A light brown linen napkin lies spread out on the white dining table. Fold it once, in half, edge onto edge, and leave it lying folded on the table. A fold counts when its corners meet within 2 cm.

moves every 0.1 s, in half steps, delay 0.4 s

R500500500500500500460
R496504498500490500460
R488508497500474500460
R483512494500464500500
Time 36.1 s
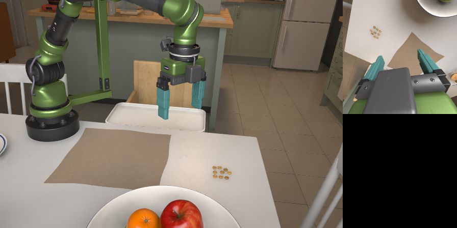C526 R510577418500600500421500439094e444512458

R483512494500462500460
R481514492500462500471
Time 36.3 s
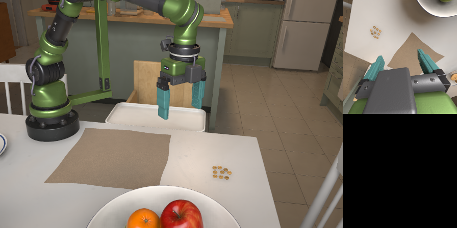C526 R510577418500600500423500437094e444512458

R483514494500460500500
R483514494500460500500
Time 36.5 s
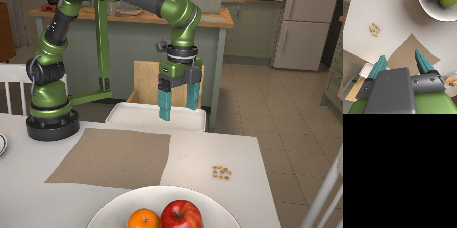C526 R508579417500600500432500427066e443511458

R483516494500462500500
R483518494500462500500
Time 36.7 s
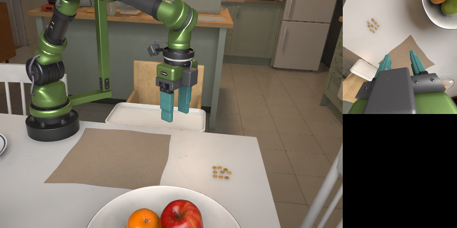C526 R506580416500600500443500418047e441511458

R483518494500462500500
R483518494500462502500
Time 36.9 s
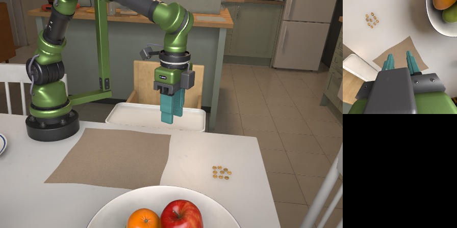C526 R505582416501600500456500410037e440510457

R483520494500462502500
R483522494500462500500
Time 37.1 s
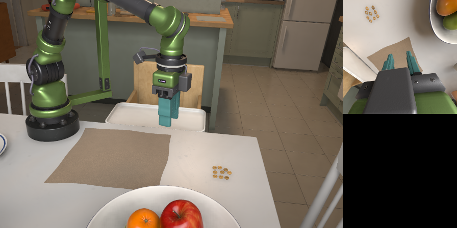C526 R503584415501600500469500405037e439510457

R484522494500462500500
R485524492500462500500
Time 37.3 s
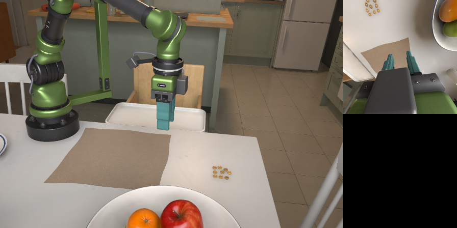C526 R501586414500600500483500402037e438509456

R484528494500460500500
R483532494500462500500
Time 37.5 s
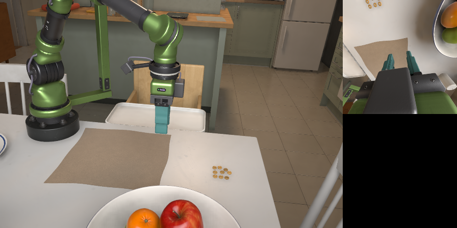C526 R499588414500600500497500400037e437509455

R484534494500462500500
R486542497500462500500
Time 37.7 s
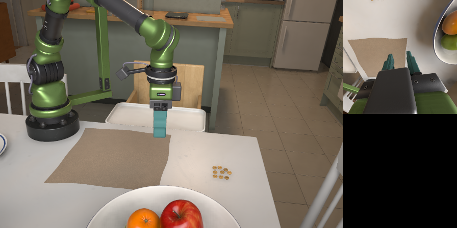C526 R497590413500600500511500401037e436509454

R486548497500462500500
R488558497500464500500
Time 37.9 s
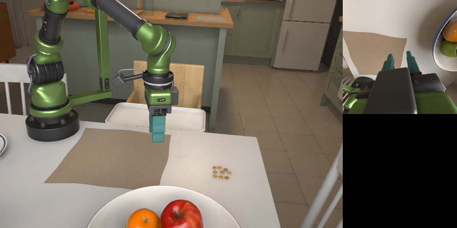C526 R496594412500600500526500403037e435509453

R492570497500468500500
R496570498500474500500
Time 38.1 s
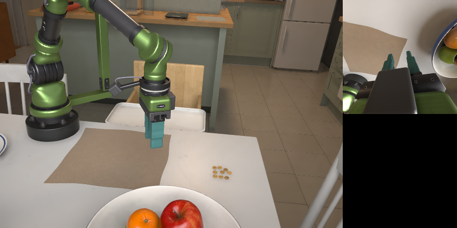C526 R494598412500600500539500408037e435510452

R500558500500482500500
R500536500500490500500
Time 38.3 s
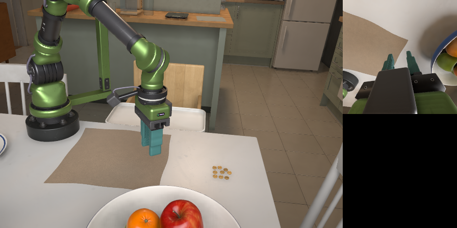C526 R493604412500600500551500414037e435511450

R500514500
hold
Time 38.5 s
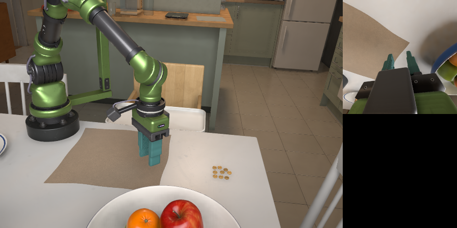C526 R492612411500600500560500420037e437513447

hold
R500518502
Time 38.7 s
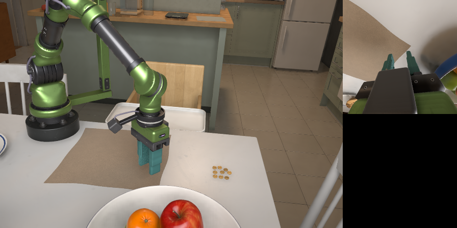C526 R492616411500600500563500423037e438515445

R500536504
R500542504
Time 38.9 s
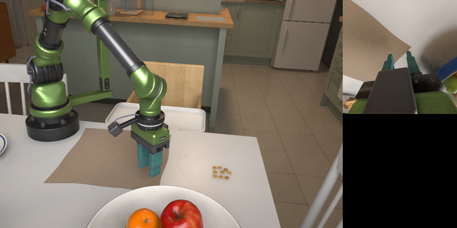C526 R492617411500600500564500423037e438515445

R500538504
R500534502
R500528502
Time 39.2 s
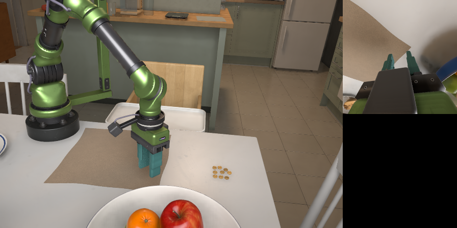C526 R492619411500600500563500423037e439516444

R500520500
R500516500
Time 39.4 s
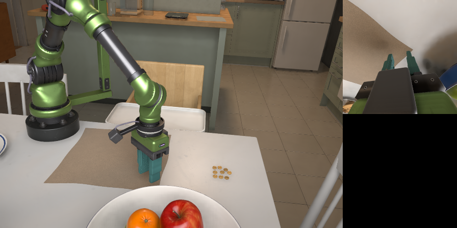C526 R492624412500600500563500423037e441518443

hold
hold
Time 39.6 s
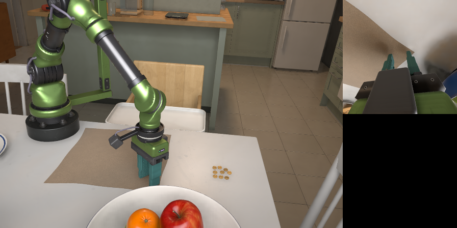C526 R492627412500600500563500423037e442519442

R498506500500500500494
hold
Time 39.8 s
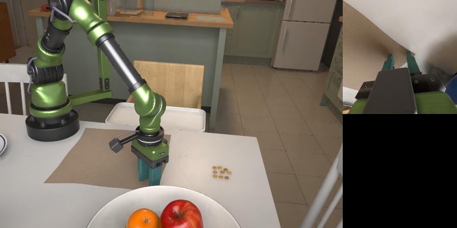C526 R492629412500600500563500423037e442520442

hold
R500506500500500500494
hold
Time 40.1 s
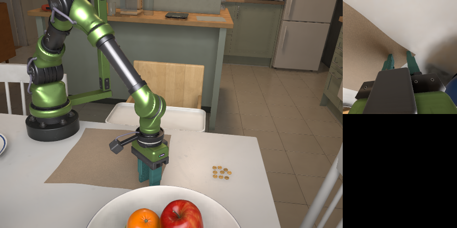C526 R492629412500600500563500423037e442520442

R498506500500500500494
hold
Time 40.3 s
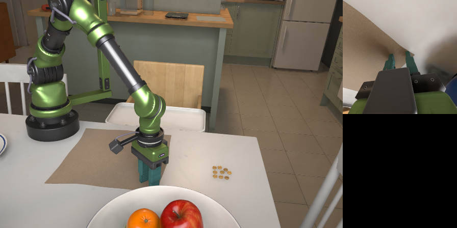C526 R492629412500600500563500423031e442520442

R498506502500500500494
hold
